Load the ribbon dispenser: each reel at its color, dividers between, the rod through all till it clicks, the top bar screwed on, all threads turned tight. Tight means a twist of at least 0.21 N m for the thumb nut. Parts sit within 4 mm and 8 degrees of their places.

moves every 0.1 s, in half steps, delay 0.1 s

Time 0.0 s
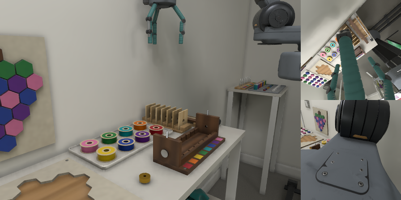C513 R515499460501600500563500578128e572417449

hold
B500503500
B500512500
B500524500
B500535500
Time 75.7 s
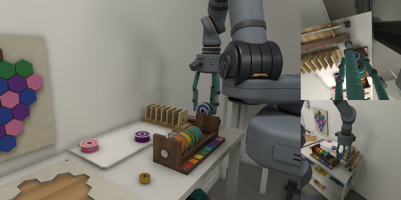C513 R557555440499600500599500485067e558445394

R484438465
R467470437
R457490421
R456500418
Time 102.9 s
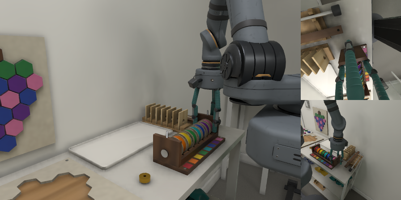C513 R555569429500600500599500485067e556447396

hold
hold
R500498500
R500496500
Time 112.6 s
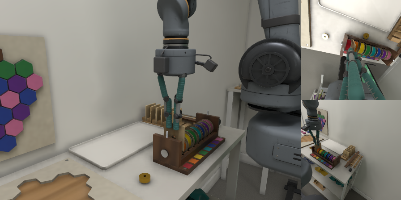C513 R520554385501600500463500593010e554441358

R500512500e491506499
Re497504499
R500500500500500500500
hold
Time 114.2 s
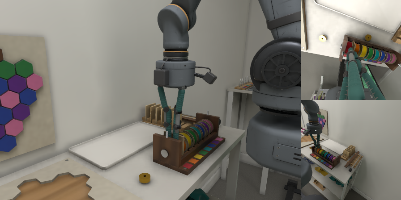C513 R520560385501600500464500593010e549443360

hold
R501500502500500500510
hold
hold
hold
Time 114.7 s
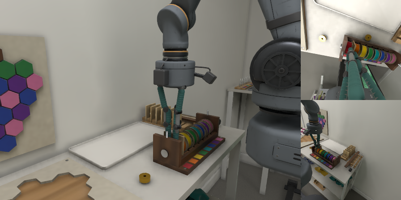C513 R520560386501600500464500593014e549443360

hold
hold
hold
hold
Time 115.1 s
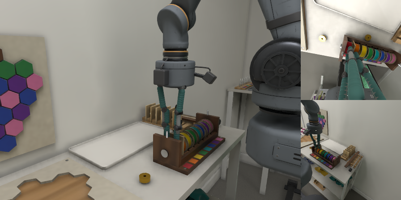C513 R520560386501600500464500593020e549443360

R501492497500502500500
R501470497500510500500
R501446502500520500500
R501424510500536500500
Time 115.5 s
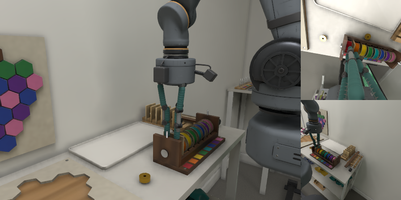C513 R520557385501600500467500594020e551442358

R504420526500552500500
R509436554500560500500
R512460582500564500500
R517484608498566501500
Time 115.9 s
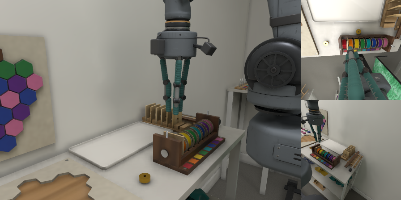C513 R521542391500600501501499600020e558440355

R519502622498566501500
R520514624500564500500
R521524620502564499500
R519538616502564499500
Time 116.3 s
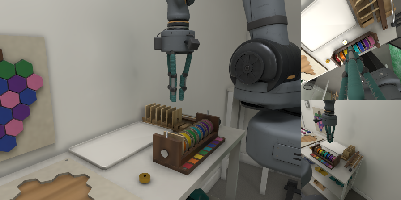C513 R524540413500600499544501590020e551442371

R518546612502564499500
R516548606503562501500
R514542592503552501500
R511532566503538501500
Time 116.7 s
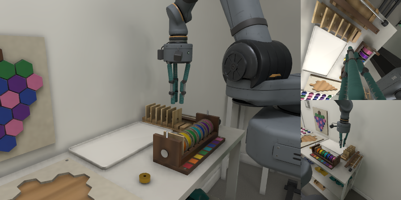C513 R528550441501600499584500554020e547448394

R506520542503522501500
R501508516503510501500e500512506
hold
R499498498
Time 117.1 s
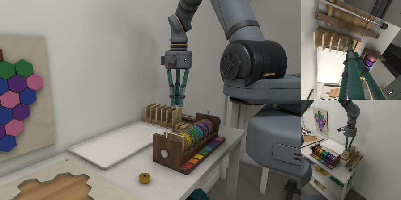C513 R530555451500600499593501536020e546452403

hold
hold
hold
hold
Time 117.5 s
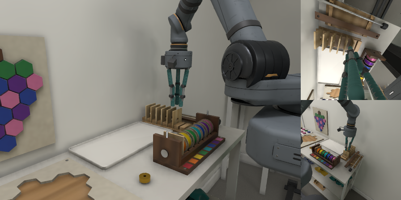C513 R530555451500600499593500536020e546452402

R500508500500500500504
R501516502
R501524502
R501526502
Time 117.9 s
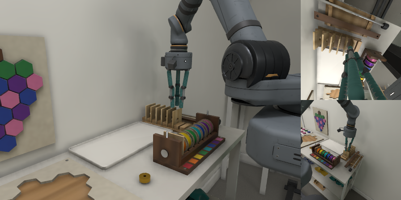C513 R530556451500600499593500536024e546453403

R500522500
R500516500
R500510500
hold
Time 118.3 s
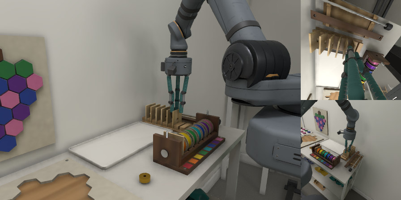C513 R530561451500600499593500536024e545454405

hold
hold
R500498500502500499482
hold
hold
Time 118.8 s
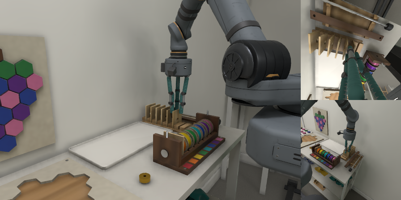C513 R530561451500600500593500536024e545455405

hold
hold
hold
hold
